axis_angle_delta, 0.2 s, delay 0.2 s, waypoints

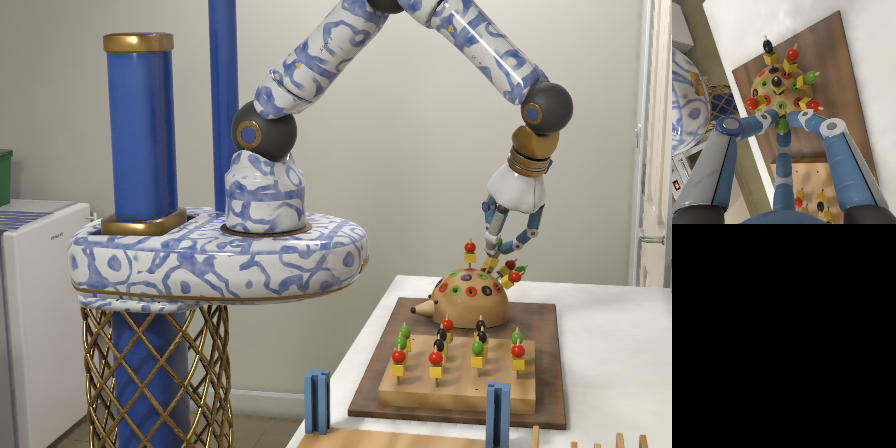R 465 -79 145, -28 36 -89, 58 -68 -45, 12, tips 0 -16 147, 10 6 146, -13 7 147. Base. Camera 558 -1656 503, -22 96 -20, 98 22 -1

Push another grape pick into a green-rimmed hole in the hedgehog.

position: -0.2 0.0 -0.4; rotation: -0.21 0.93 0.32 1.6; gripper: 0.0; thumb: 0.0 0.7 -0.3; index: -0.4 -0.2 -0.2; middle: 0.7 -0.6 -0.4
base: 0.0 0.0 0.0
